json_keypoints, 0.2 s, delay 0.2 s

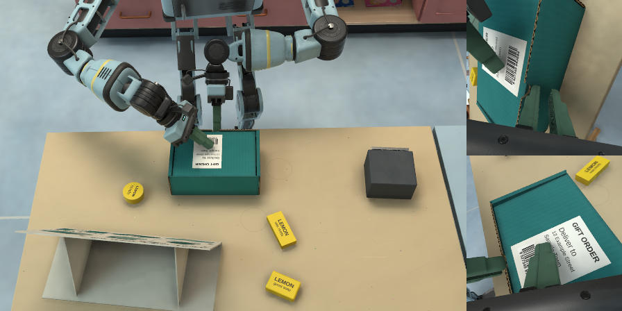R 627 -69 103, 25 67 -69, 94 -33 2, 0. L 550 -38 72, 69 -8 -72, -72 8 -69, 14. Base. Camera 1604 -94 1427, -57 5 -82, 11 99 -1
{"right": {"points": [596.6, -149.7, 186.5, 617.2, -65.5, 103.0, 636.1, -72.1, 103.3]}, "left": {"points": [468.2, -28.1, 159.3, 538.3, -36.9, 60.9, 562.5, -39.8, 84.1]}, "base": [0.0, 0.0, 0.000]}

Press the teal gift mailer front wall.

{"right": {"points": [568.1, -145.3, 179.8, 587.1, -61.4, 95.5, 606.0, -68.0, 95.6]}, "left": {"points": [469.9, -28.3, 158.3, 539.9, -37.0, 59.8, 564.3, -39.9, 83.2]}, "base": [0.1, 0.0, 0.000]}
